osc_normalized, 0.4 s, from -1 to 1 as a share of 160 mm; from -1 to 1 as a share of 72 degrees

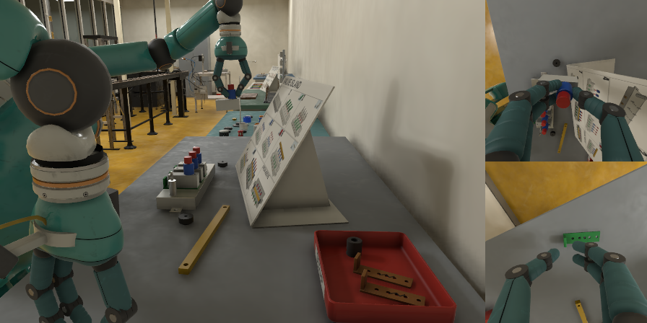R 236 -518 64, -6 5 -100, -78 62 8, 19, tips 0 -19 146, 12 17 147, -12 17 147. L 525 201 224, 1 0 -100, 95 -30 1, 13, tips 0 16 145, 12 -14 147, -12 -15 147. Base. Camera 321 -855 317, 21 94 -27, 98 -22 -2

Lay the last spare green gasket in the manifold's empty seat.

[-0.020, -0.012, -0.201, 0.000, 0.000, 0.000, 0.70, 0.000, 0.000, 0.000, 0.000, 0.000, 0.000, 0.000, 0.000, 0.000, 0.000, 0.000, 0.000, 0.000, 0.000, 0.000, 1.00, 0.000, 0.000, 0.000, 0.000, 0.000, 0.000, 0.000, 0.000, 0.000, 0.000, 0.000, 0.000]
